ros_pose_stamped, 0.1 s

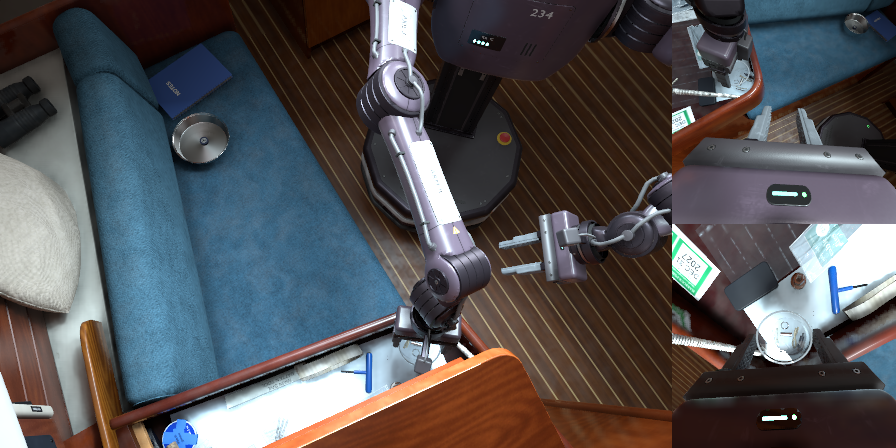R 692 -8 769, 24 8 -97, 12 -99 -5, 81. L 518 96 888, 17 -65 -74, -97 -26 0, 36. Camera 795 -142 1760, -28 -8 -96, -26 97 -1
right_pose: {position: {x: 0.6920, y: -0.0079, z: 0.7690}, orientation: {x: -0.990, y: -0.054, z: -0.124, w: 0.033}}
right_gripper: {position: 0.0810}
left_pose: {position: {x: 0.5180, y: 0.0959, z: 0.8882}, orientation: {x: 0.741, y: -0.566, z: 0.285, w: 0.220}}
left_gripper: {position: 0.0361}

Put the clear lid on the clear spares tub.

right_pose: {position: {x: 0.6900, y: -0.0097, z: 0.7692}, orientation: {x: -0.990, y: -0.054, z: -0.124, w: 0.033}}
right_gripper: {position: 0.0744}
left_pose: {position: {x: 0.5180, y: 0.0960, z: 0.8882}, orientation: {x: 0.741, y: -0.567, z: 0.285, w: 0.219}}
